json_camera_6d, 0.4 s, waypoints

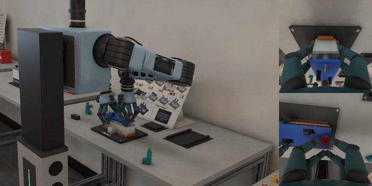R -59 118 1585, -3 97 25, 74 19 -64, 19, tips 19 -17 130, 19 17 130, -19 5 126, -19 -5 126. L -139 135 1705, 20 98 -1, 74 -14 66, 52, tips 18 34 131, 19 -34 131, -19 -34 131, -19 34 131. Base. Camera 1422, 4 -97 -25
{"right": {"position": [-0.059, 0.118, 1.585], "rotation": [0.669, -0.160, 0.726, 0.743, 0.189, -0.642], "gripper": 0.019, "thumb": [0.019, -0.017, 0.130], "index": [0.019, 0.017, 0.130], "middle": [-0.019, 0.005, 0.126], "ring": [-0.019, -0.005, 0.126]}, "left": {"position": [-0.139, 0.135, 1.705], "rotation": [-0.648, 0.136, 0.749, 0.735, -0.143, 0.662], "gripper": 0.052, "thumb": [0.018, 0.034, 0.131], "index": [0.019, -0.034, 0.131], "middle": [-0.019, -0.034, 0.131], "ring": [-0.019, 0.034, 0.131]}, "base": [0.000, 0.000, 0.000]}

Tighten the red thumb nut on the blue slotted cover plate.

{"right": {"position": [-0.066, 0.114, 1.598], "rotation": [0.999, 0.037, -0.015, -0.024, 0.249, -0.968], "gripper": 0.004, "thumb": [0.019, 0.005, 0.120], "index": [0.019, -0.019, 0.109], "middle": [-0.019, -0.018, 0.111], "ring": [-0.019, 0.018, 0.111]}, "left": {"position": [-0.138, 0.134, 1.705], "rotation": [-0.649, 0.138, 0.748, 0.735, -0.142, 0.663], "gripper": 0.036, "thumb": [0.018, 0.015, 0.128], "index": [0.020, -0.003, 0.121], "middle": [-0.018, -0.003, 0.121], "ring": [-0.018, 0.006, 0.123]}, "base": [0.000, 0.000, 0.000]}
